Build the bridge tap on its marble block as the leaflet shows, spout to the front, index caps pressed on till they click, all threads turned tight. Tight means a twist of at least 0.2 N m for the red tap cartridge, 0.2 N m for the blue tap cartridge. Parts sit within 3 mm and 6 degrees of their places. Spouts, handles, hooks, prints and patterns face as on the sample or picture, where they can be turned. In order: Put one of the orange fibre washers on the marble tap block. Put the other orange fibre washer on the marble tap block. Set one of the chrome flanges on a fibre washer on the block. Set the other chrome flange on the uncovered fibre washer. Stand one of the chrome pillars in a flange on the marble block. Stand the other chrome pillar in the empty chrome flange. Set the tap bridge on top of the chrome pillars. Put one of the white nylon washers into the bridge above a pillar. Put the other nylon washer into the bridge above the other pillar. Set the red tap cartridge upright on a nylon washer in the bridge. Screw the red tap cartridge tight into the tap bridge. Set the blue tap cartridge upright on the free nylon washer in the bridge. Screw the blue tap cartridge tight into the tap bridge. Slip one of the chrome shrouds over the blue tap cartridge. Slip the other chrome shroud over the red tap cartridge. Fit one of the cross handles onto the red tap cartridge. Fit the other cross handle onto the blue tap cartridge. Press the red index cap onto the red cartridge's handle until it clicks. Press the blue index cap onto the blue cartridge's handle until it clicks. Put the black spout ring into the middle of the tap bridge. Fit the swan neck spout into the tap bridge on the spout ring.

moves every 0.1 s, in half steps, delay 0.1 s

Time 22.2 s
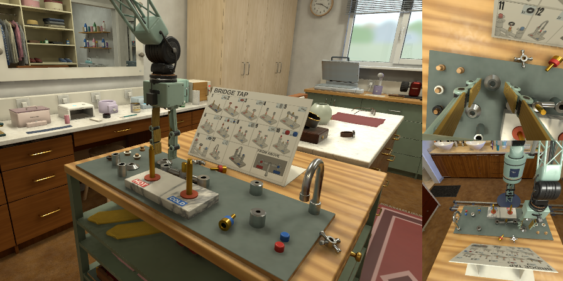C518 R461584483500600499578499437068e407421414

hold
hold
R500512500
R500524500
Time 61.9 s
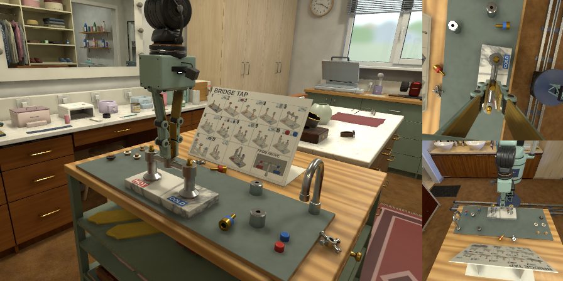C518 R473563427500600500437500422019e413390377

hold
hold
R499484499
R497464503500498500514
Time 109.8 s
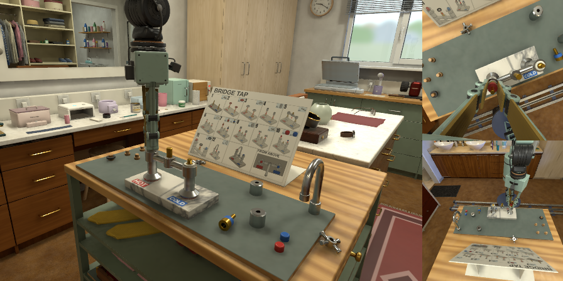C518 R459561439500600500528500404026e404387384

R499500499500582500500
R499500499500582500500
R500500500500582500500
R500500500500582500500
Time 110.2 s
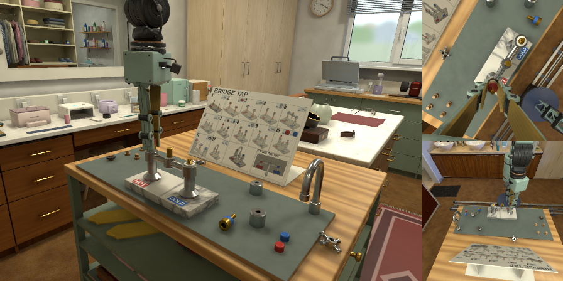C518 R459561439500600500475500403026e404387384

R500500500500584500500
R500500500500584500500
R500500500500582500500
R500500500500582500500
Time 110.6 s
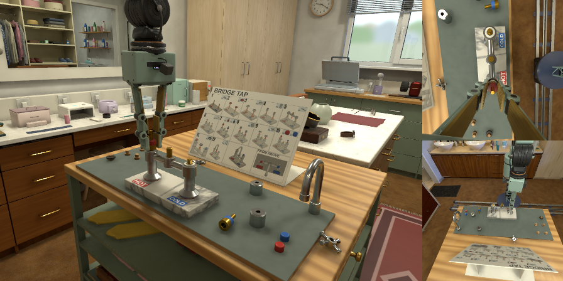C518 R459561439500600500419500442026e404388384

R500500500500582500500
R500500500500582500500
R500500500500582500500
R500500500500582500500
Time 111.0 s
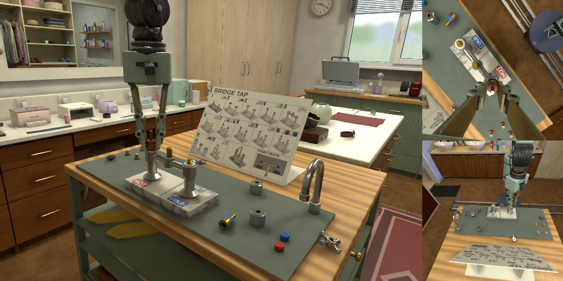C518 R459561439500600500400500499026e404388384

R500500500500582500511
R500500500500562500500
R500500500500528500500
hold
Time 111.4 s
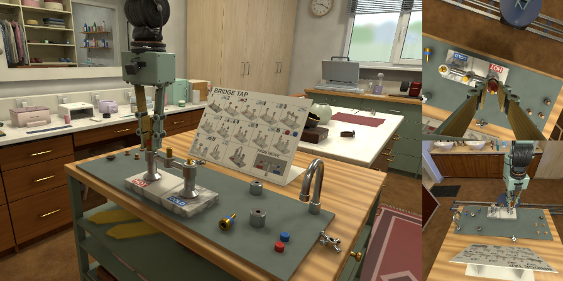C518 R459561439500600500415500552031e404388384

hold
R500500500500478500500
R500500500500446500500
R500500500500424500500
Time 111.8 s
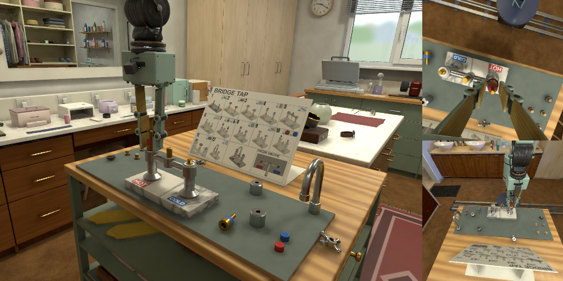C518 R459561439500600500415500553037e404388384

R500500500500416500500
R500500500500416500500
R500500500500418500500
R500500500500418500500
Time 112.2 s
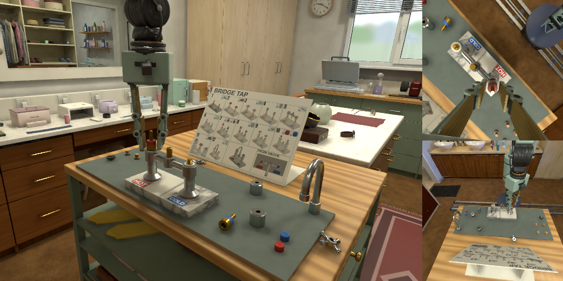C518 R459561439500600500400500492037e404388384

R500500500500418500500
R500500500500418500500
R500500500500418500500
R500500500500418500500
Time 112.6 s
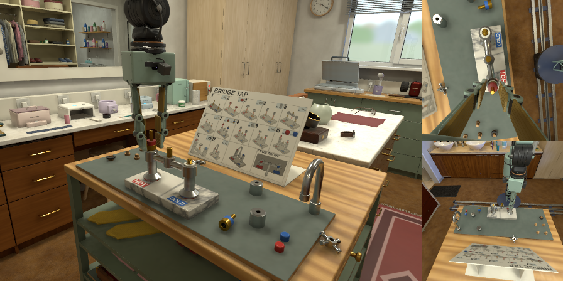C518 R459561439500600500423500437037e404388384

R500500500500418500500
R500500500500418500500
R500500500500418500500
R500500500500418500500
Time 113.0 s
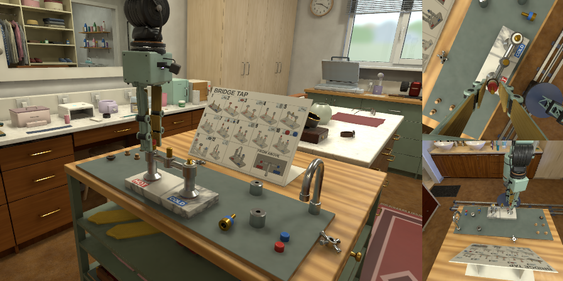C518 R459561439500600500473500404037e404387384

R500500500500418500500
R500500500500418500500
R500500500500418500500
R500500500500418500500
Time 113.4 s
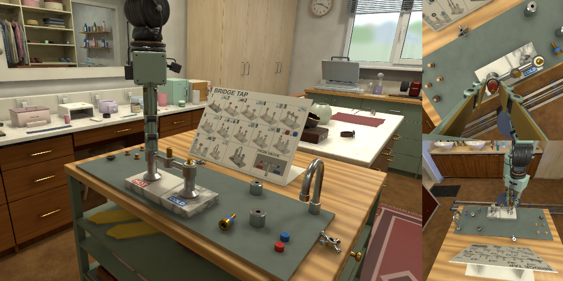C518 R459561439500600500534500406037e404387384

R500500500500418500500
R500500500500418500500
R500500500500418500500
R500500500500418500500
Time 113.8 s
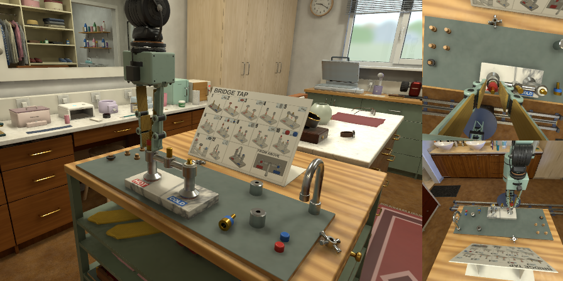C518 R459561439500600500582500442037e404388384

R500500500499418499500
R500500500499418499500
R500500500500418500500
R501500499500418500500
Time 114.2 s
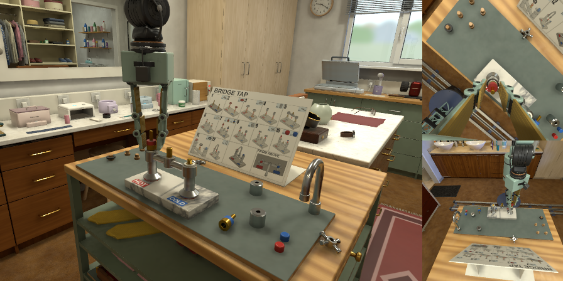C518 R459561439500600500600500500037e404388384

R500500500500418500500
R499500501500418500500
R500500500500418500500
R500500500500418500500
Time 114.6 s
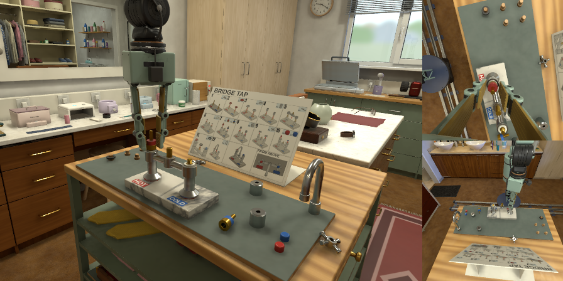C518 R459561439500600500582500557037e404388384

R500500500500418500500
R500500500500418500500
R500500500500418500500
R500500500500418500500
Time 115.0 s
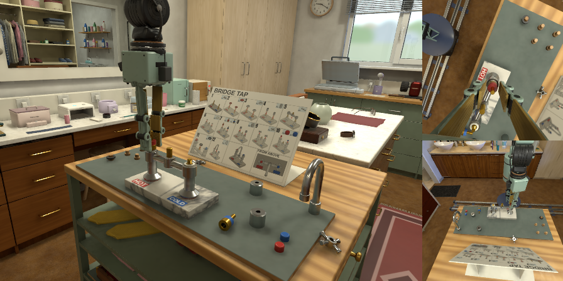C518 R459561439500600500541500591037e404388384

R500500500500418500500
R500500500500426500500
R500500500500458500500
hold
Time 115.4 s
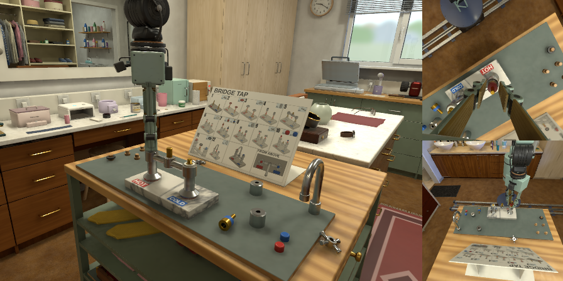C518 R459561439500600500476500597037e404388384

hold
R500500500500500500479
hold
hold
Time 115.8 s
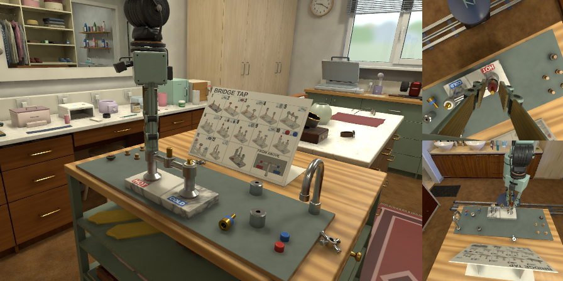C518 R459561439500600500470500595037e404388384

hold
hold
hold
hold
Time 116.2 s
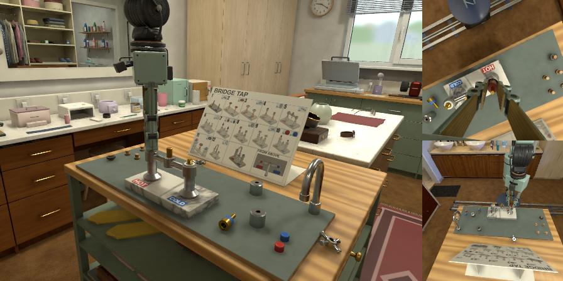C518 R459561439500600500470500595026e404388384

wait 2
R500500500500536500500
R500500500500570500500
R500500500500582500500
R500500500500582500500
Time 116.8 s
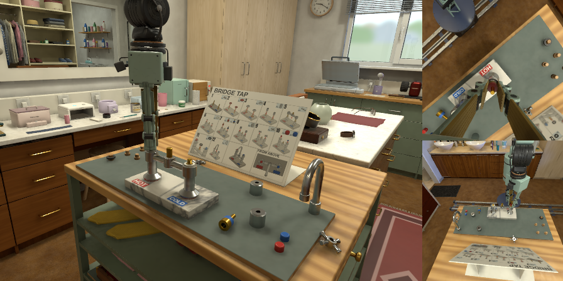C518 R459561439500600500502500600026e404388384

R500500500500582500500
R500500500500582500500
R500500500500582500500
R500500500500584500500
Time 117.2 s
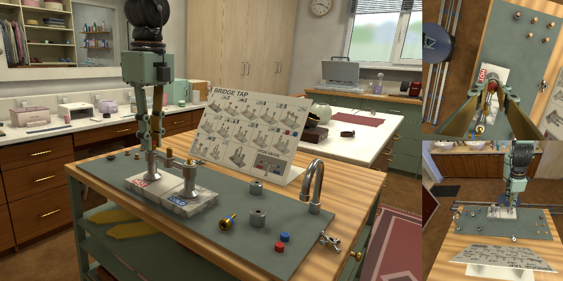C518 R459561439500600500559500581026e404388384

R500500500500584500500
R500500500500582500500
R500500500500582500500
R499500499500582500500
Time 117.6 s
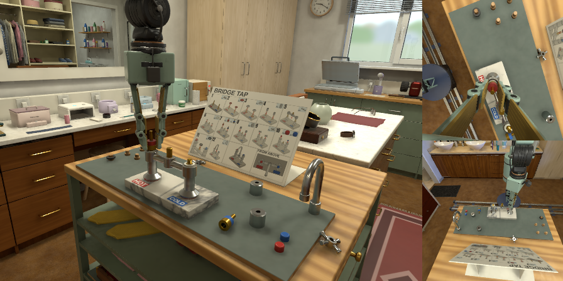C518 R459561439500600500595500532026e404388384

R499500499500582500500
R499500499500582500500
R499500499500582500500
R499500499500584500500
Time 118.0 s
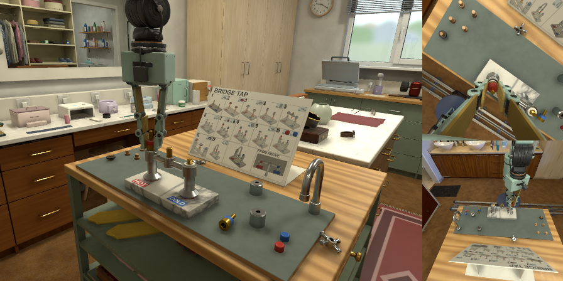C518 R459561439500600500596500472026e404388384

R499500499500584500500
R499500499500582500500
R499500499500582500500
R499500499500582500500
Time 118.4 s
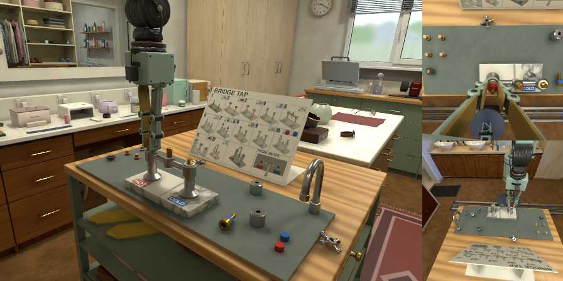C518 R459561439500600500562500422026e404388384

R499500499500582500500
R499500499500582500500
R499500499500584500500
R499500499500584500500
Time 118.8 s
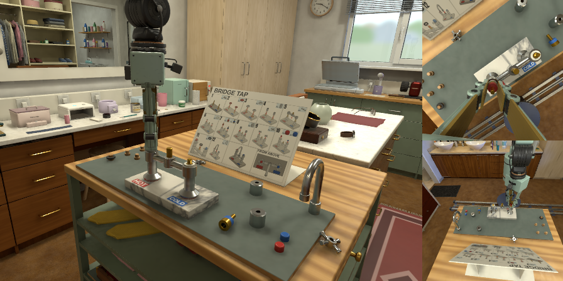C518 R459561439500600500513500401026e404388384

R499500499500582500500
R500500500500582500500
R500500500500582500500
R500500500500582500500
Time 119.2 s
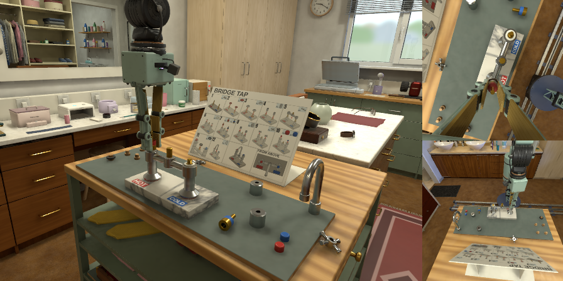C518 R459561439500600500446500416026e404388384

R500500500500582500500
R500500500500584500500
R500500500500584500500
R500500500500582500500
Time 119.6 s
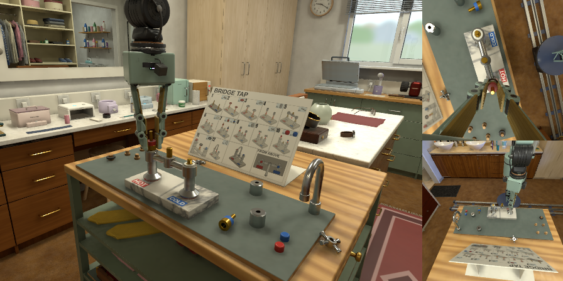C518 R459561439500600500408500462026e404388384

R500500500500582500500
R500500500500582500500
R500500500500582500500
R500500500500582500511
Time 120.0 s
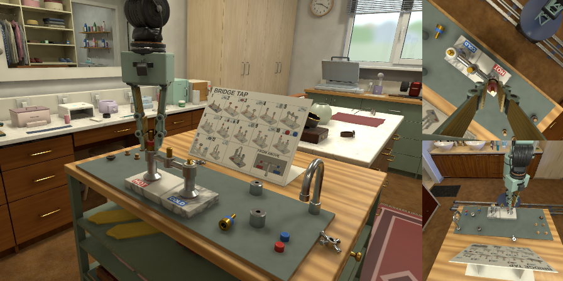C518 R459562439500600500402500522026e404388384

R500500500500562500500
R500500500500528500500
R500500500500506500500
hold
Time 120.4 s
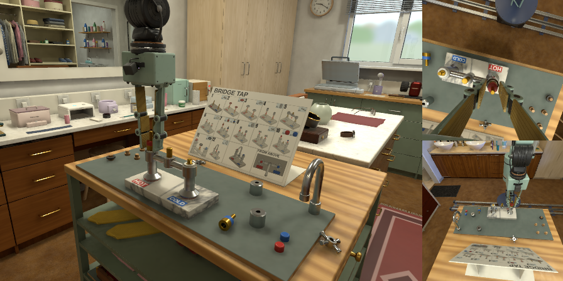C518 R459562439500600500416500555037e404388384

R500500500500478500500
R500500500500444500500
R500500500500422500500
R500500500500418500500
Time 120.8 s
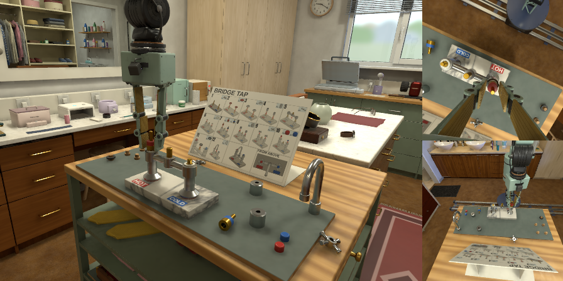C518 R459562439500600500405500531037e404388384

R500500500500418500500
R500500500500418500500
R500500500500418500500
R500500500500418500500
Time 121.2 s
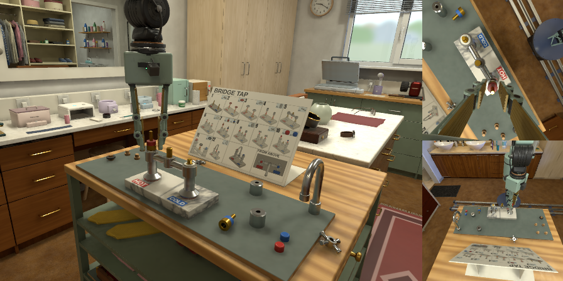C518 R459562439500600500404500471037e404388384

R500500500500418500500
R500500500500418500500
R500500500500418500500
R500500500500418500500
